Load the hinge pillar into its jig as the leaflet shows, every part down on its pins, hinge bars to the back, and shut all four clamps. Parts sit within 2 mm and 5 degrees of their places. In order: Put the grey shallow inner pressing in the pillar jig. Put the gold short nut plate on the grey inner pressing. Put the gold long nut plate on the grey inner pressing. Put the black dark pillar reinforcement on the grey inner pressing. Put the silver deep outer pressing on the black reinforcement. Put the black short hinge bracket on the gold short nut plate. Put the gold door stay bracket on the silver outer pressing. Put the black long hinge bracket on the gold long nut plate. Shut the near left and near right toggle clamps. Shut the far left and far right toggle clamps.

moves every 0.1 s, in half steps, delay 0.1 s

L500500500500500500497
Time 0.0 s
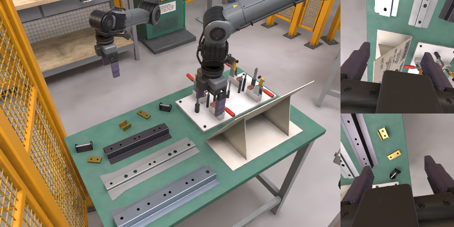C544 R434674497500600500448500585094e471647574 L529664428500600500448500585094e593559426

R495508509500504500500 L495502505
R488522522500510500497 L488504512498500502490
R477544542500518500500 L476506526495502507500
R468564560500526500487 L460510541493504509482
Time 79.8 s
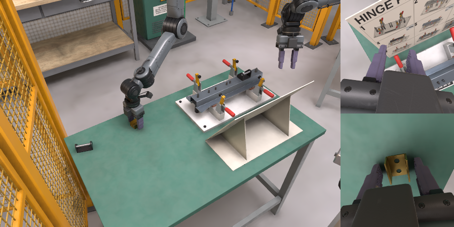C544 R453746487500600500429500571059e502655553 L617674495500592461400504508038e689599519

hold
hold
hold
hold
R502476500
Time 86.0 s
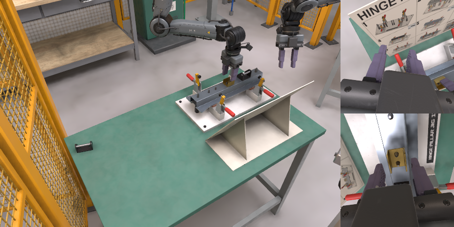C544 R566709529500600500443500582049e486655561 L617674498502592461400504503038e688599524

B505468562
B505467563
B505469558
B504475548
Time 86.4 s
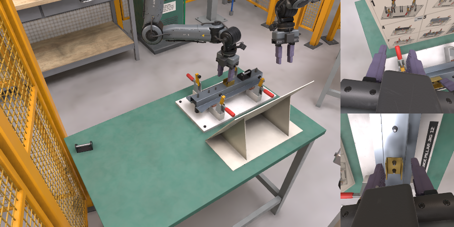C544 R560709527500600500429500570049e476655545 L617674506509592462401504485038e682599544

B502483534
B501492517
hold
hold
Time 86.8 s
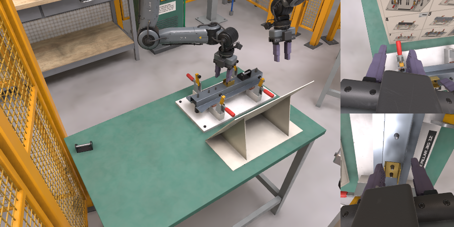C544 R558709526500600500423500564049e472655534 L617674510513592463403504476038e677599556

hold
hold
hold
R491476497
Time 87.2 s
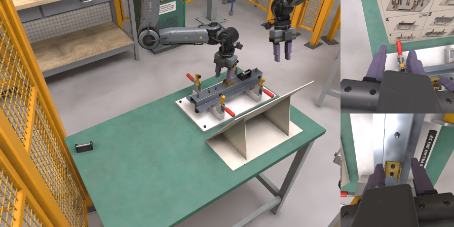C544 R559709526500600500423500564049e473655534 L617674510513592463403504476038e677599556

R478456490500498500500
R440468470500496500500
R403490456500494500503
R384506449500492500500
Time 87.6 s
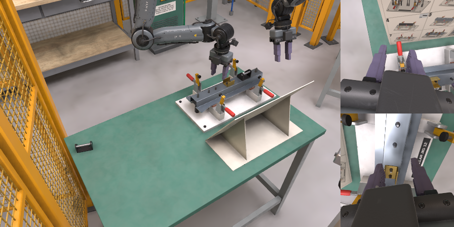C544 R549703522500600500422500562049e466653530 L617674510513592463403504476038e677599556

R383516445500492500508
R385518445500490500500
R385518445500488502515
R383520445498486502500
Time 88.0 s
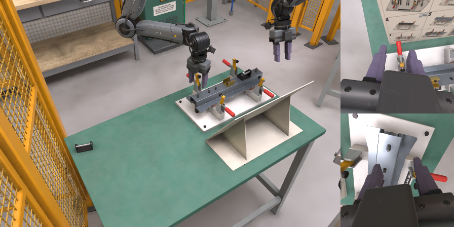C544 R524705510501600501417500556064e449648548 L617674510513592463403504476038e677599556

R383520443498486500506
R379520444498486502500
R379520444498484502507
R377520444498482502500
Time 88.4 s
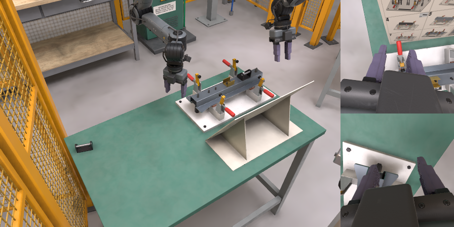C544 R498709497501600500412501547076e462646574 L617674510513592463403504476038e677599556

R379520447498482502506
R381520447498482502500
R381520445500480502507
R381520445500478502500
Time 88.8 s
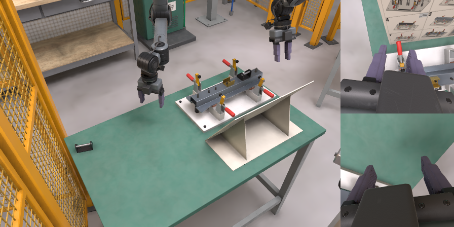C544 R471713485501600500406501534089e486650573 L617674510513592463403504476038e677599556

R383518445500478502503
R385518446500476502500
R383518445500474500500
R383520445500474500500
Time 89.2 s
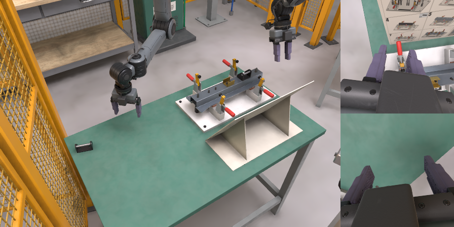C544 R445717473500600501401500516093e489655554 L617674510513592463403504476038e677599556

R383518445498474500500
R383518445498472502500
R385518445500470502500
R385520445500468500500
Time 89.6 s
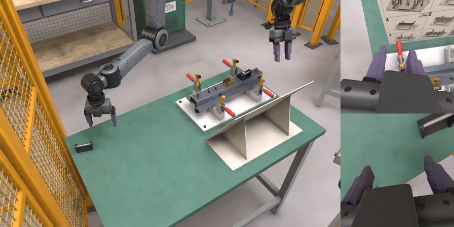C544 R419721461500600500400500496093e479655532 L617674510513592463403504476038e677599556

R392524447500470500500
R427536464498480500500
R464544482498490500500
R493534495
